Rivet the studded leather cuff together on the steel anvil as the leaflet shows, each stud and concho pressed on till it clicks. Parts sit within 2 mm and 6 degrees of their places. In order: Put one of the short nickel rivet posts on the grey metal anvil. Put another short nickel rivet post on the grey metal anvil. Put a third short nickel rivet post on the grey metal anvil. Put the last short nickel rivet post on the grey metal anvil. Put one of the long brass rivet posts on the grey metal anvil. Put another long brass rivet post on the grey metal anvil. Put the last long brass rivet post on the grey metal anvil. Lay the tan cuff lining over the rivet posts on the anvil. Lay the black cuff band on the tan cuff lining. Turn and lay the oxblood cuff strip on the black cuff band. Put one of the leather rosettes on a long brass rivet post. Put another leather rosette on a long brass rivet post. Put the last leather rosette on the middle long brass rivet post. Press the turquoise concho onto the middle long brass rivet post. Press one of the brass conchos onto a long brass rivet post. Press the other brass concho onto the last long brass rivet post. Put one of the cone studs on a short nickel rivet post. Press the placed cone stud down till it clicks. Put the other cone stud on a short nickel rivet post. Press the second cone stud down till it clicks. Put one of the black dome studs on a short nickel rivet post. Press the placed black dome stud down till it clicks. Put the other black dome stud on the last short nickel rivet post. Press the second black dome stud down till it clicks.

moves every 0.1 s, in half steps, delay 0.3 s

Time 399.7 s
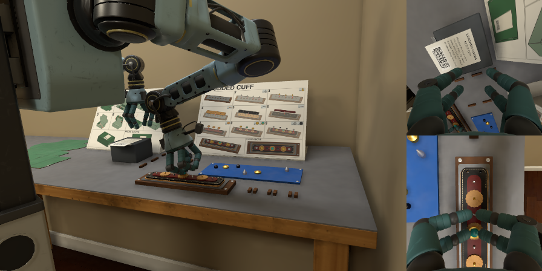C512 R487568432532594487462500407013t519485609i519514609m481516609r481484609e528489398 L435541507500600500567500574039t519528631i519472631m481472631r481528631e360476500

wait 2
R499496498
R499492498
R499478498
R503468501
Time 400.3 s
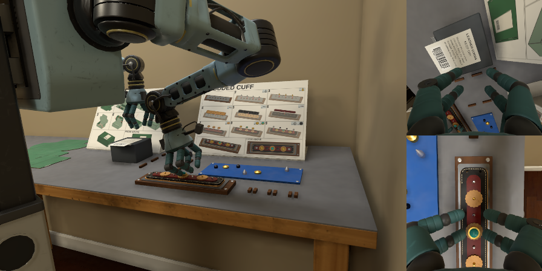C512 R487568432532594487462500407026t519479609i519521609m481521609r481479609e528489398 L435541507500600500567500574039t519528631i519472631m481472631r481528631e360476500

R514472508
R526484519
R548494541
R566498558
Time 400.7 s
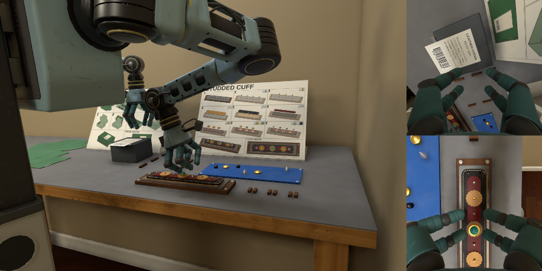C512 R487564433532594487462500407026t519479609i519521609m481521609r481479609e529487398 L435541507500600500567500574039t519528631i519472631m481472631r481528631e360476500

R581500570
R587500573
R588500575
R587502573
